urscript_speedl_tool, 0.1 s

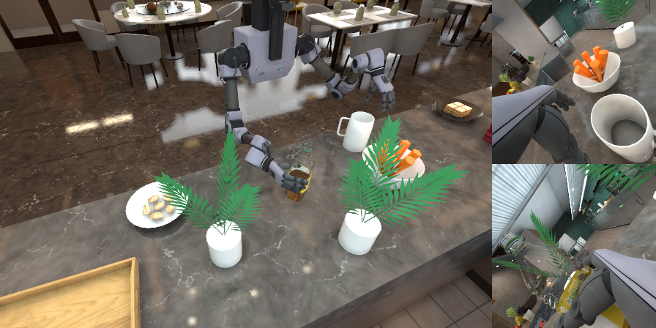R 208 704 729, 100 0 -9, -9 -1 -100, 83, tips 16 -1 126, 26 102 125, 5 92 126, -15 92 122, -39 99 105. L 638 650 1166, 0 100 0, -45 0 90, 96, tips 15 12 123, 26 -105 124, 5 -106 125, -16 -106 122, -40 -102 103. Base. Camera 883, -2 66 75, 100 2 0

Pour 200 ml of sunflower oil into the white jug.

speedl(in_tool([0.000, 0.000, 0.000, 0.00, 0.00, 0.00]), a=5) # right
rq_move(73) # right
set_thumb([0.000, 0.000, 0.000]) # right
set_index([0.000, 0.000, 0.000]) # right
set_middle([0.000, 0.000, 0.000]) # right
set_ring([0.000, 0.000, 0.000]) # right
set_little([0.000, 0.000, 0.000]) # right
speedl(in_tool([0.000, 0.000, 0.000, 0.00, 0.00, 0.00]), a=5) # left
rq_move(0) # left
set_thumb([0.000, 0.000, 0.000]) # left
set_index([0.000, 0.000, 0.000]) # left
set_middle([0.000, 0.000, 0.000]) # left
set_ring([0.000, 0.000, 0.000]) # left
set_little([0.000, 0.000, 0.000]) # left
set_base([-0.161, 0.180, 0.26])
